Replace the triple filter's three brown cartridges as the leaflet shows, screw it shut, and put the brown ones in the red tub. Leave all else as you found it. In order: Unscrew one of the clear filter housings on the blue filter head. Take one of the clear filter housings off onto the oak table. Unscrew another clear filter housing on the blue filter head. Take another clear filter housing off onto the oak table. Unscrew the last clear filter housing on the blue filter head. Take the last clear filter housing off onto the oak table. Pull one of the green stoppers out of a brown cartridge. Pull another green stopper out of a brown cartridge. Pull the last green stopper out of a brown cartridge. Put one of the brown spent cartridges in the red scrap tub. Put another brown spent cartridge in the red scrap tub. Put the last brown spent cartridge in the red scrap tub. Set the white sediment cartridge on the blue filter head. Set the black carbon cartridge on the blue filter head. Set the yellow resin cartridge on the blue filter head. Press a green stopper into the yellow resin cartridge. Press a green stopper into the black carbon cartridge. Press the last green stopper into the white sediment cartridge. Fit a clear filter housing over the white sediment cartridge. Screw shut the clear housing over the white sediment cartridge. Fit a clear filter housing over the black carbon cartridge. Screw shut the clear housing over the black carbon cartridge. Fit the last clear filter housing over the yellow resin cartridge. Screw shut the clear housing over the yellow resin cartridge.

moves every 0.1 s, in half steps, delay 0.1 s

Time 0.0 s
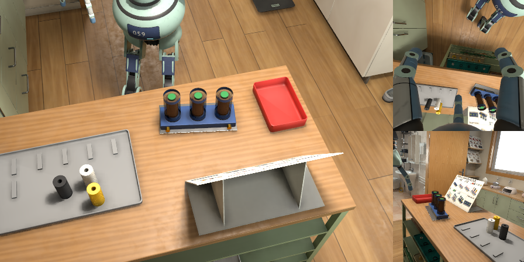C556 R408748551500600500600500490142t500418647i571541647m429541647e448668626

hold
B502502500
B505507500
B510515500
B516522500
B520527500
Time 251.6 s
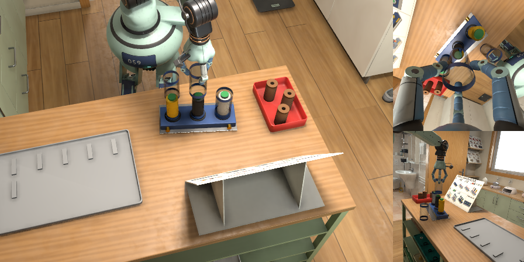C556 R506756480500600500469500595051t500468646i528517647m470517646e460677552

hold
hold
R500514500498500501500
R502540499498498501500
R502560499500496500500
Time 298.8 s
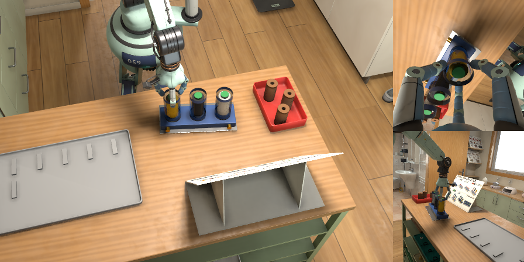C556 R484783479500600500497500600053t500466648i530517648m471518648e455678549

R500500500500616500500t500527488i468482482m532480482
R500498500500618500500t500526489i469482483
R500498500497618499500
R500498500497620499500
R500498500500620500500
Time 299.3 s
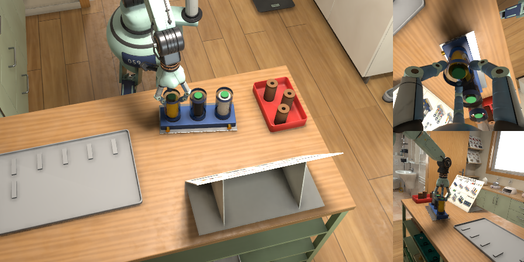C556 R484783479500600499586500550051t500467646i529516646m471517647e455678549

R500498500500620500500
R500498500500618500500
R500498500499620498500
R500498500499620498500
R500498500500620500500
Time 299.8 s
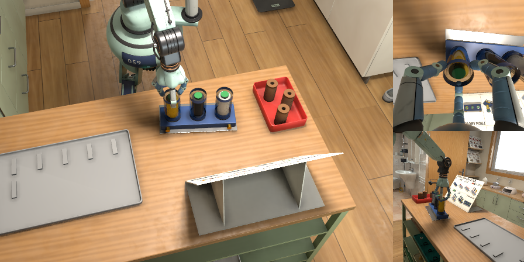C556 R484783479500600500583500444051t500467646i529516646m471517647e455678549

R500498500500618500500
R500498500498618501500
R498498501498618501500
R500498500499620498500
R500498500499620498500
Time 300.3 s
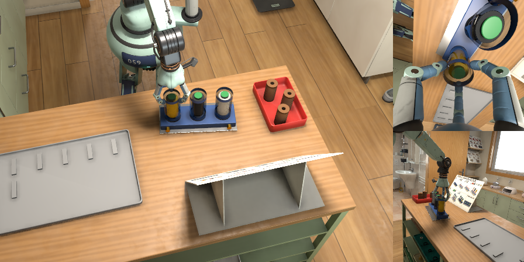C556 R484783479500600500486500401051t500467646i529516646m471518647e455678549

R500498500500620500500
R500498500500618500500
R500498500498618501500
R500498500498618501500
R500498500500620500500
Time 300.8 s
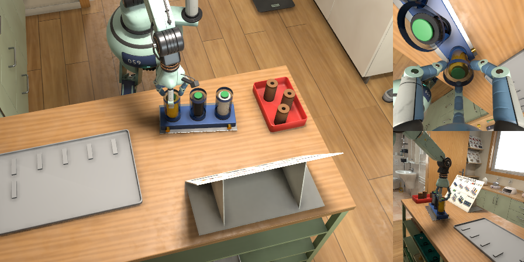C556 R484784479500600500405500469051t500467646i529516646m471517647e455678549

R500498500500620500500m531479483
R500498500500620500500
R500498500498618501500
R500498500498610501500
R500498500500572500500
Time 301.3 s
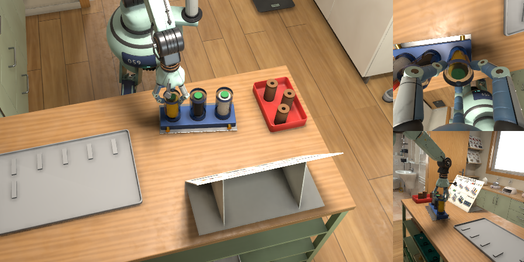C556 R484784479500600500430500571051t500467646i529517646m471517647e455678549

hold
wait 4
R501496502
hold
hold
Rt500513496i484490494m517489494
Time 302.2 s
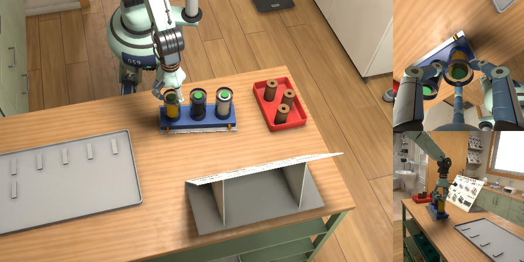C556 R484784479500600500446500584051t500467646i529517646m471517647e455678549

R500496500500496500500t500501500i499500500m501500500
R500496500500488500500t500498500i502501500m498501500
R500496500500474500500t500496500i503502500m497502500
R501498502500442500500t500495499i505502499m495503499
R499500503500410500500t500494500i505502500
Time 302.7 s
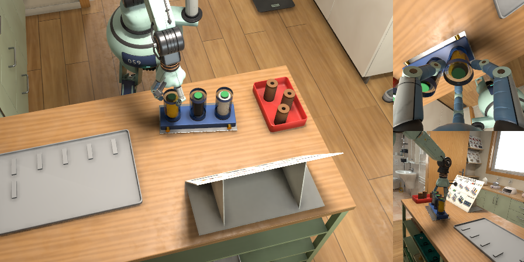C556 R484783479500600500428500569059t500462646i532519647m468519647e455678549

R498500501500394500500t500497500i503501500m497501500
R499500498500392500500m499500500
R500502500500392500500t500501500
R500502500500394500500m501500500
R500500500500392500500
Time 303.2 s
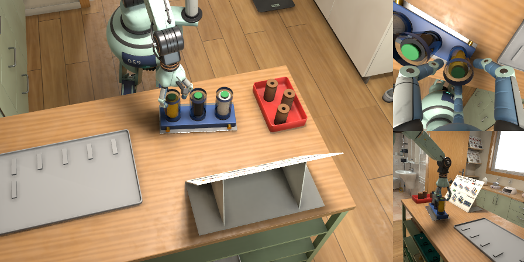C556 R484783479500600500403500476065t500460646i535520647m465520647e455678549

R500500500501392502500
R500500500501390502500
R500500500500390500500
R500500500502392499500
R500500500500400500500
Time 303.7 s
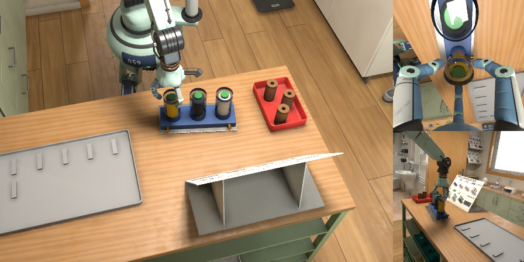C556 R484783479500600500470500405064t500460646i535520647m465520647e455678549

R499500498500438500500
hold
R500500500
hold
R500500500500500500500
hold
Rt500512500i489494500m511494500
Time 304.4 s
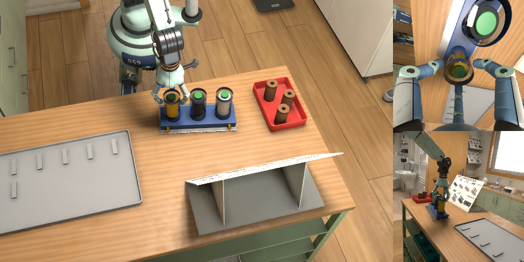C556 R484783479500600500497500400064t500460646i535520647m465520647e455678549

R500500500500502500500
R500500500500508500500t500512500i489494500m511493500
R500500500500518500500t500504499i494496498m506496498
R500502500500542500500t500514495i481489492m518489492
R500502500500576500500t500523490i470483484m528483484
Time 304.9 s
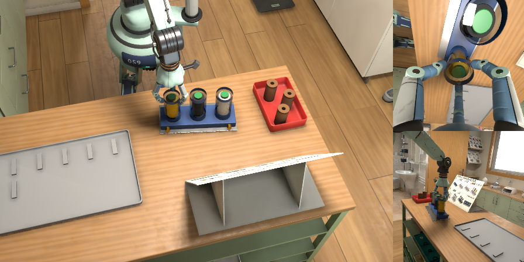C556 R484783479500600500481500402052t500466647i530517648m471517647e455678549

R500502500500602500500t500527488i467481482m531481482
R502500499500608500500
R502500499500608500500t500526489
R500500500500608500500
R499500498500594500500
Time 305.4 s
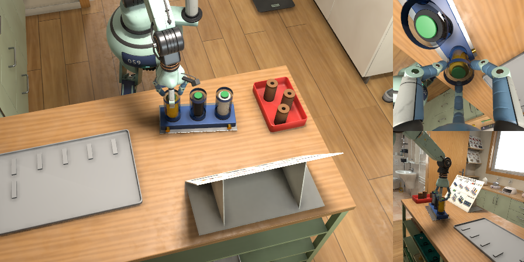C556 R484783479500600500407500462051t500467647i530517647m472517647e455678549

R499500498498560501500
R499500498498540501500
R499500498500532500500
R499500498500532500500
R499500498500532500500
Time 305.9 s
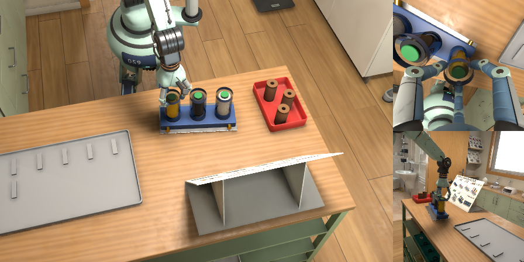C556 R484783479500600500400500504051t500467647i530517647m472517647e455678549

R499500498500532500500
R499500498500534500500
R499500498500528500500i467483483m528480484
R499498498500520500500
R499498496500514500500
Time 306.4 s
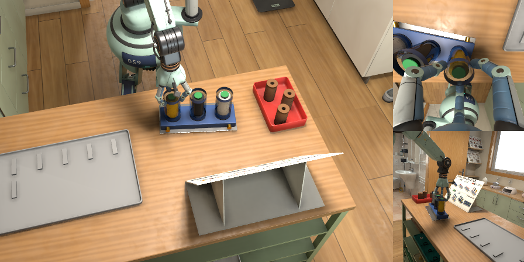C556 R484783479500600500404500529051t500467646i532515647m474519646e455678549

R499500498500496500500i465485483m526478484
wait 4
Rt500516495i478490492m517486493
Rt500503499i496498499m503497499
R500498500t500498500i501501500m499501500
R500492500t500496500i503502500m497502500
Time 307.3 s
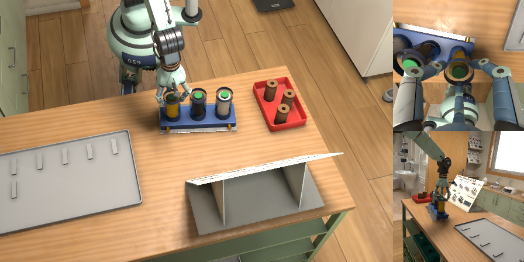C556 R484783479500600500404500527054t500465647i532517647m472519647e455678549

R500466500t500493500i506504500m492504500
R498436507t500479499i517511499m480510499
R498412532t500479500i517511500m479510500
R497402560m484507500
R495404584t500494500i506504500m493503500
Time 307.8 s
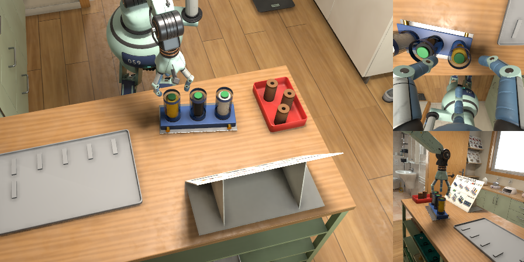C556 R484765485500600500404500527097t500443647i549528647m452529647e451673560

R494420593
R496448582
R495474561
R497490535
hold
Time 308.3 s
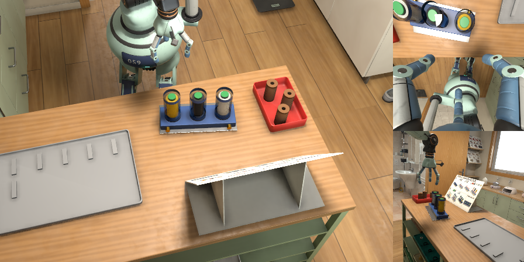C556 R482753504500600499404500527100t500442647i551529647m450529647e444668579

hold
hold
hold
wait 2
R500502500
hold
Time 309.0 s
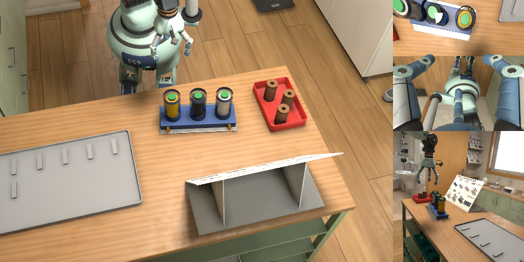C556 R482753504500600500404500527100t500442647i551529647m450529647e444668578

hold
hold
hold
hold
hold
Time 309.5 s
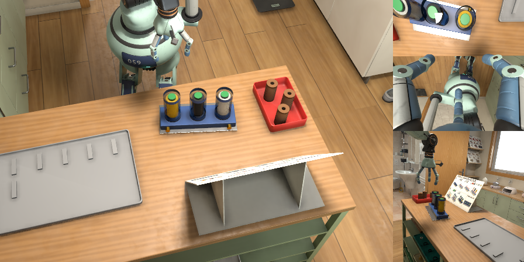C556 R482753504500600500404500527100t500442647i551529647m450529647e444668578

hold
hold
hold
hold
hold
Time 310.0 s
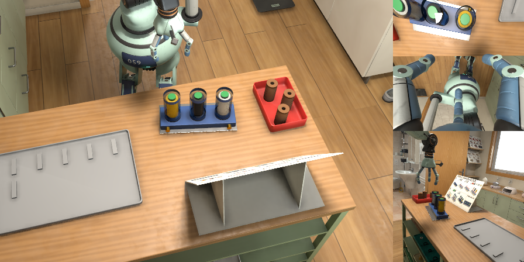C556 R482753504500600500404500527100t500442647i551529647m450529647e444668578

done
